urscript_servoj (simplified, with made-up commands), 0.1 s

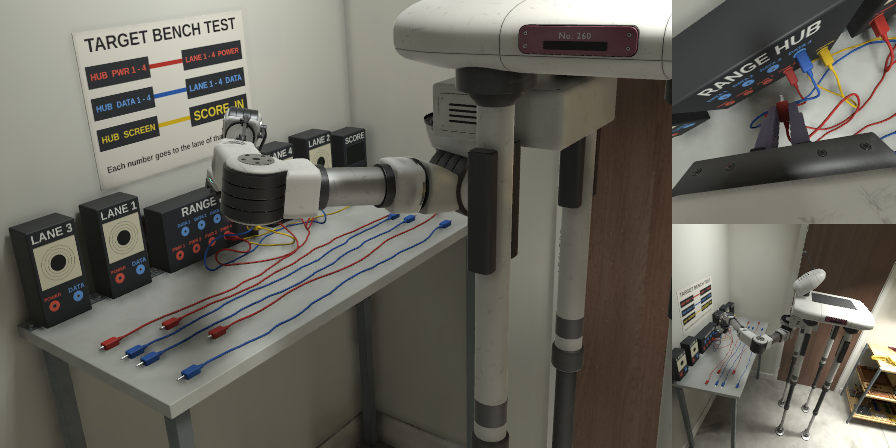R joints -69 98 85 116 -86 -69 -33, 763 53 956, 42 -13 -90, -28 -96 0, 15. Torso joints 609. Base. Camera -333 999 1450, 61 -71 -35, -77 -63 -7
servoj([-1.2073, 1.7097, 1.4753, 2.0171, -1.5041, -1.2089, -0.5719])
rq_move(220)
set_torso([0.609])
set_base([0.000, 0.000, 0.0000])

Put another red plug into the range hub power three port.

servoj([-1.1587, 1.6979, 1.5550, 1.9704, -1.3871, -1.1922, -0.7522])
rq_move(255)
set_torso([0.610])
set_base([0.000, 0.000, 0.0001])
